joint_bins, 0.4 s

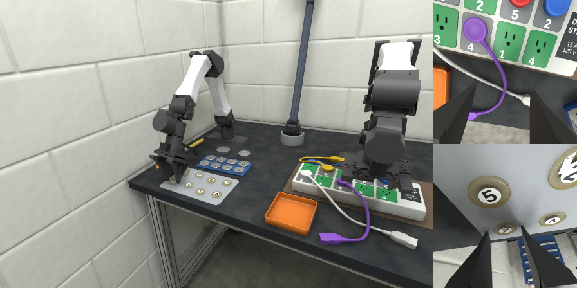R joints 3 20 110 17 91 1, 494 -276 16, 55 2 -83, -4 100 0, 44. L joints 1 30 72 83 90 2, 397 294 101, -10 0 -100, -3 100 0, 75. Camera 1014 252 455, -77 -50 -40, -52 85 -7

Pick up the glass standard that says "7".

128 128 128 128 128 128 131 128 128 128 128 128 128 255
